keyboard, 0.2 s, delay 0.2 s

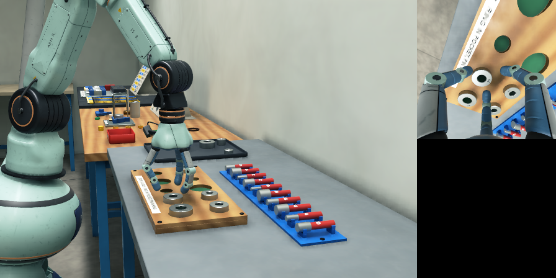R -84 335 1081, 0 100 0, 96 0 28, 58, tips 0 -37 146, 32 19 146, -32 19 146. Base. Camera 380, 0 20 98, 100 0 0

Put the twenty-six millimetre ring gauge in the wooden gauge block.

> a2 w49
